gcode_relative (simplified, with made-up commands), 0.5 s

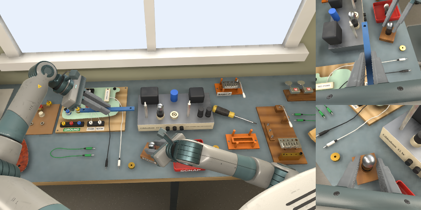R 519 207 66, 47 47 -75, 71 -71 0, 40. L 617 381 192, 2 -65 -76, -100 -3 0, 15. Base. Camera 39 162 957, 61 2 -79, 0 -100 -3

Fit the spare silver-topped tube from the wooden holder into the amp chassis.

T1 G91 G1 X0.3 Y0.8 Z-0.4 A0.0 B0.0 C0.0 S6.1
T2 G91 G1 X0.0 Y0.0 Z0.0 A0.0 B0.0 C0.0 S0.0
